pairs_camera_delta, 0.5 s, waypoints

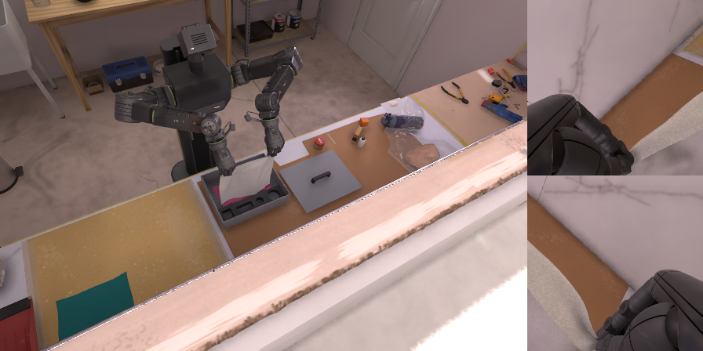R -129 -15 1196, -4 54 84, 51 73 -45, 0, tips 13 32 105, 18 40 105, 3 39 105, -10 38 102, -23 39 92. L 24 -87 1228, -10 57 82, -42 -77 48, 0, tips 13 -37 104, 18 -40 105, 6 -44 107, -11 -38 103, -23 -39 92. Base. Camera 1248, 7 -56 -83

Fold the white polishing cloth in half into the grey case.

R: position x=-1 y=+4 z=+4 rotation rx=+0.0 ry=+0.1 rz=+0.2 thumb thumb_x=+4 thumb_y=+33 thumb_z=-17 index index_x=-4 index_y=-17 index_z=-9 middle middle_x=+2 middle_y=-9 middle_z=-5 ring ring_x=+0 ring_y=+0 ring_z=+0 little little_x=+0 little_y=+0 little_z=+0 | L: position x=-1 y=+3 z=+3 rotation rx=+0.0 ry=+0.2 rz=+0.3 thumb thumb_x=+4 thumb_y=-27 thumb_z=-15 index index_x=-3 index_y=+16 index_z=-7 middle middle_x=-2 middle_y=+13 middle_z=-7 ring ring_x=+0 ring_y=-1 ring_z=+0 little little_x=+0 little_y=-1 little_z=+0 | base forward=+0 left=+0 turn_left=+0.0
